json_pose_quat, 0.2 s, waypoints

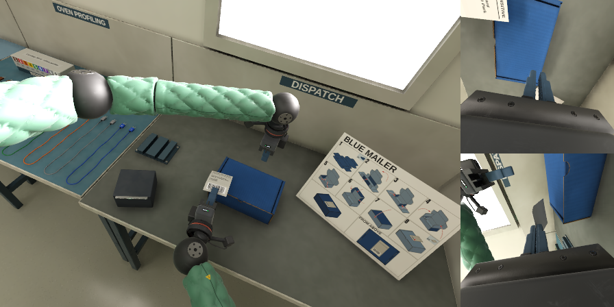R 695 -2 150, 95 31 -8, -8 -2 -100, 0. L 894 -72 192, 2 0 -100, 99 15 2, 7. Base. Camera 321 -195 808, 61 27 -74, 53 -84 13
{"right": {"position": [0.695, -0.002, 0.150], "rotation": [0.549, -0.593, 0.435, -0.397], "gripper": 0.000}, "left": {"position": [0.894, -0.072, 0.192], "rotation": [0.007, 0.652, 0.758, 0.009], "gripper": 0.007}, "base": [0.000, 0.000, 0.000]}

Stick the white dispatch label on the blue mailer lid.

{"right": {"position": [0.734, -0.037, 0.153], "rotation": [0.546, -0.591, 0.438, -0.400]}, "left": {"position": [0.893, -0.071, 0.192], "rotation": [0.009, 0.646, 0.763, 0.011], "gripper": 0.009}}
